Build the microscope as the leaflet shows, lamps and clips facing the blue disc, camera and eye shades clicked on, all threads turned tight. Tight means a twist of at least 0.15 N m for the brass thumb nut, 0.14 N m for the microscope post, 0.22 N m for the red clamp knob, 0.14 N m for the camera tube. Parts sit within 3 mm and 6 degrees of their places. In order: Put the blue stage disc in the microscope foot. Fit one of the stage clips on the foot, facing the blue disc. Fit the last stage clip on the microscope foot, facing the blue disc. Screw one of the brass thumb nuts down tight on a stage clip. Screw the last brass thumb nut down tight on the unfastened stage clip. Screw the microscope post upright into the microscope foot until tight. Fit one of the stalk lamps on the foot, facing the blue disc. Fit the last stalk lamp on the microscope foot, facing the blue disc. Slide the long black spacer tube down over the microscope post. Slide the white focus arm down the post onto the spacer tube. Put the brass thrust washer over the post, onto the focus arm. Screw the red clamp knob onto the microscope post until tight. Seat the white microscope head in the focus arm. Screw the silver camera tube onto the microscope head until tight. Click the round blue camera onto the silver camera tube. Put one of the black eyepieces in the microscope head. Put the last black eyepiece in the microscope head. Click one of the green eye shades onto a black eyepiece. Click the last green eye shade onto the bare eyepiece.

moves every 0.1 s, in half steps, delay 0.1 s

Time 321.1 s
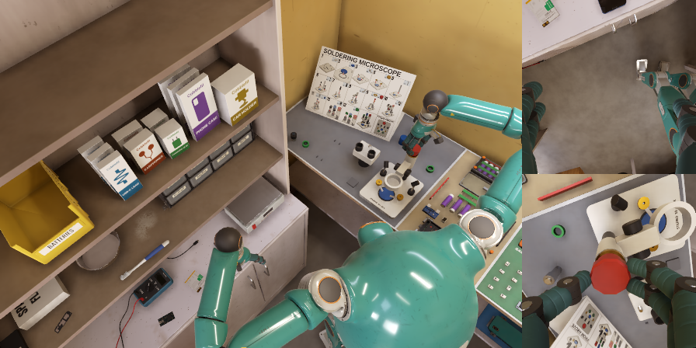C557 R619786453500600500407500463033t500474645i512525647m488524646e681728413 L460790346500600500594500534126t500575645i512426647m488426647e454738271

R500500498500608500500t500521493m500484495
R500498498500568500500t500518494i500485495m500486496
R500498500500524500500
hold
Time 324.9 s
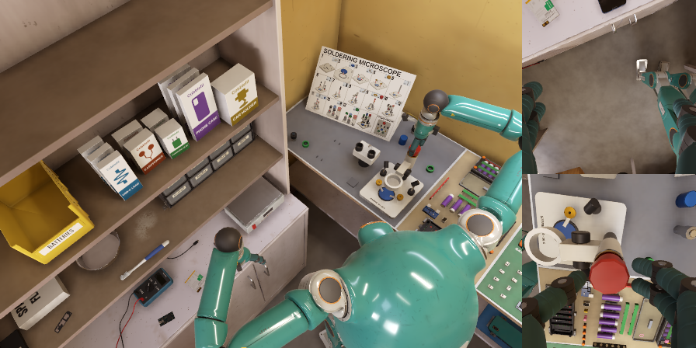C557 R619785453500600500550500587045t500468646i512531647m488531647e681732414 L460790346500600500594500534126t500575645i512426647m488426647e453738271

R500500500502382500500
R502500500502384502500
R502500500500386500500e500500500
R500500500500392500500
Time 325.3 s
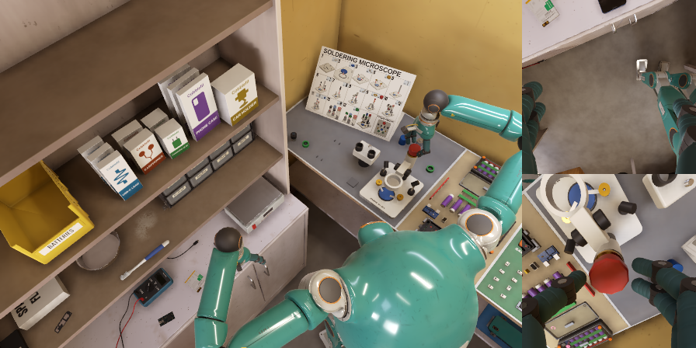C557 R619785453500600500466500594045t500468646i512531647m488531647e682734414 L460790346500600500594500534126t500575645i512426647m488426647e453738271

R498498500502430500500
R500502500500476500500
hold
hold
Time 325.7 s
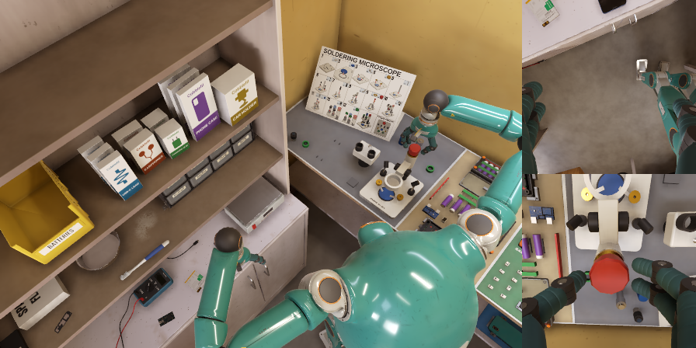C557 R619785453500600500423500564045t500468646i512531647m488531647e682734414 L460790346500600500594500534126t500575645i512426647m488426647e453738271

hold
hold
R500500500500502500500t500505500i500494500m500495500
R500502500500504500500
R500502500500508500500t500505500i500494500m500495500
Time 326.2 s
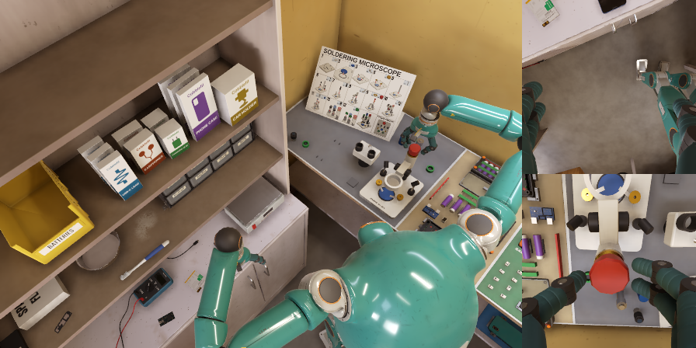C557 R619785453500600500424500565044t500469646i512530647m488530647e682734414 L460790346500600500594500534126t500575645i512426647m488426647e453738271

R500502500500514500500t500501500i500494500m500495500
R500500500500524500500i500499500m500495500
R500500500500538500500t500502499i500498499m500499499
R500502500500568500500t500513497i500492498m500493498
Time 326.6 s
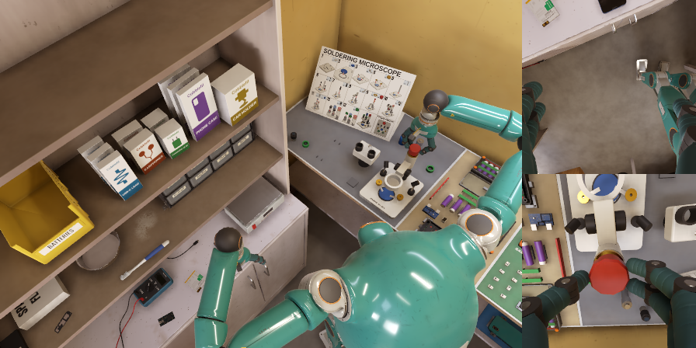C557 R619785453500600500432500573037t500471646i512525647m488525647e682734414 L460790346500600500594500534126t500575645i512426647m488426647e453738271

R500502500500598500500t500522493i500484495m500486496
R500500500498612500500t500524491i500482494m500483495e500490496
R500500500498616500500t500524490i500481493m500482494
R500500502498618500500t500524491
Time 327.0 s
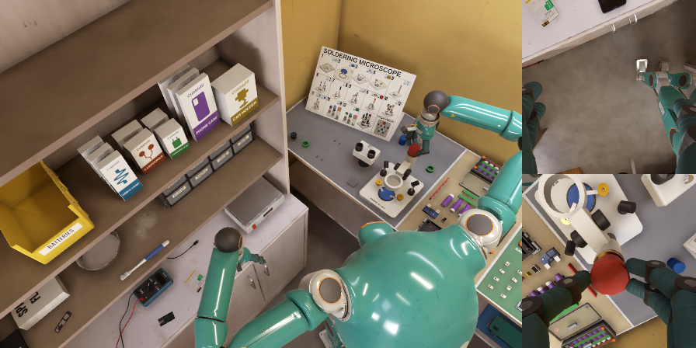C557 R619786453500600500489500599033t500474645i512524647m488524646e682733414 L460790346500600500594500534126t500575645i512426647m488426647e453738271

R500500502498616500500i500481494
R500498500498616500500
R500498500498616500500e498490498
R500500502498614500500
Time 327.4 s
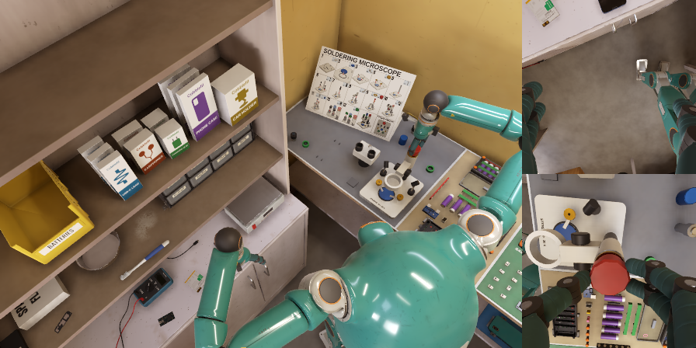C557 R618786453500600500570500572033t500474645i512524646m488524646e682733414 L460790346500600500594500534126t500575645i512426647m488426647e453738271

R500500502498618498500
R500498502498618500500
R500500502500616500500
R500500500500614500500t500525490i500480494m500481494e500490496
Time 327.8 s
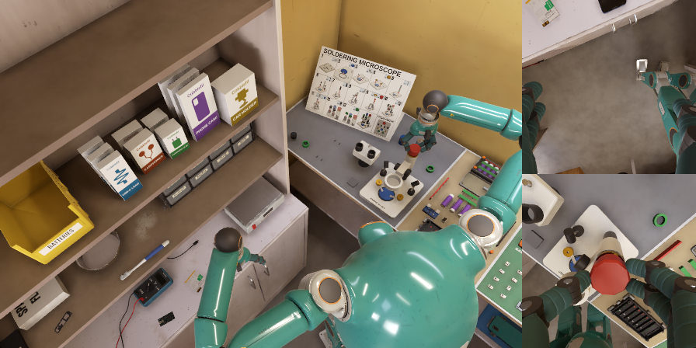C557 R618786453500600500600500493033t500474645i512524646m488524646e681731414 L460790346500600500594500534126t500575645i512426647m488426647e453738271

R500498500498616500500t500527489i500479493m500480493
R502500502498618500500
R502500502498616500500
R500498500498616500500
